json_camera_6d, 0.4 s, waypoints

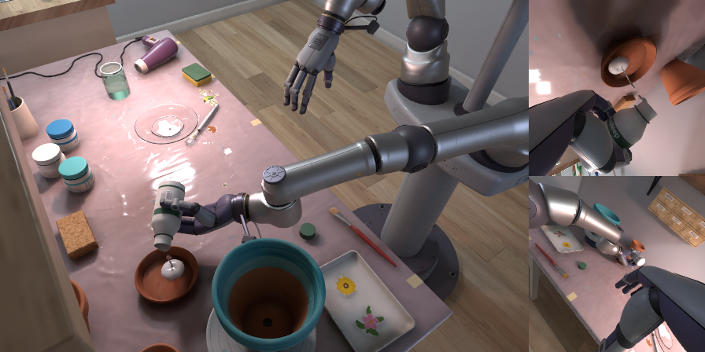R 122 -200 948, -1 67 74, -64 57 -52, 106, tips 17 -13 136, 28 115 137, 6 116 138, -18 116 134. L -210 72 801, -90 -29 -32, 42 -50 -75, 42, tips 18 -20 137, 25 -79 138, 5 -79 138, -14 -81 134. Camera 779, 0 -67 -74
{"right": {"position": [0.122, -0.200, 0.948], "rotation": [0.769, 0.477, -0.426, -0.639, 0.566, -0.520], "gripper": 0.106, "thumb": [0.017, -0.013, 0.136], "index": [0.028, 0.115, 0.137], "middle": [0.006, 0.116, 0.138], "ring": [-0.018, 0.116, 0.134]}, "left": {"position": [-0.210, 0.072, 0.801], "rotation": [-0.057, 0.813, -0.579, 0.424, -0.505, -0.752], "gripper": 0.042, "thumb": [0.018, -0.020, 0.137], "index": [0.025, -0.079, 0.138], "middle": [0.005, -0.079, 0.138], "ring": [-0.014, -0.081, 0.134]}}

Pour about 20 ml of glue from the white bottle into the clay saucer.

{"right": {"position": [0.122, -0.200, 0.948], "rotation": [0.769, 0.477, -0.425, -0.639, 0.566, -0.520], "gripper": 0.106, "thumb": [0.017, -0.012, 0.136], "index": [0.028, 0.114, 0.137], "middle": [0.005, 0.116, 0.138], "ring": [-0.017, 0.116, 0.134]}, "left": {"position": [-0.210, 0.072, 0.800], "rotation": [-0.057, 0.813, -0.579, 0.424, -0.505, -0.752], "gripper": 0.028, "thumb": [0.020, -0.055, 0.126], "index": [0.023, -0.056, 0.132], "middle": [0.005, -0.067, 0.134], "ring": [-0.015, -0.076, 0.133]}}
